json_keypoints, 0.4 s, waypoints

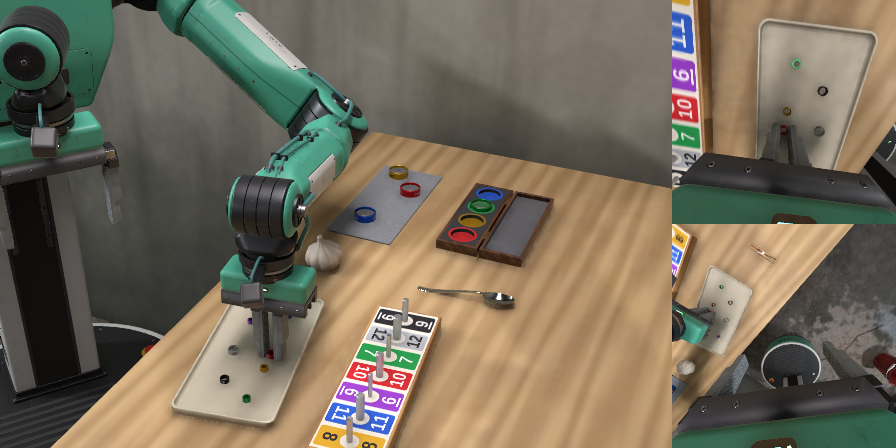R 603 -39 229, 0 0 -100, 0 -100 0, 110. L 670 184 18, 1 0 -100, -71 -70 0, 12. Camera 1554 -180 764, -77 40 -51, 46 89 0
{"right": {"points": [603.2, -38.4, 349.4, 602.9, 26.5, 229.3, 603.0, -103.5, 229.5]}, "left": {"points": [669.1, 184.2, 138.0, 658.6, 172.3, 18.0, 681.3, 194.8, 18.1]}}

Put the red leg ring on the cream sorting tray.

{"right": {"points": [603.0, -38.3, 349.5, 602.9, 26.6, 229.5, 602.9, -103.4, 229.6]}, "left": {"points": [669.8, 184.8, 137.8, 654.0, 167.6, 17.7, 687.3, 200.7, 17.8]}}
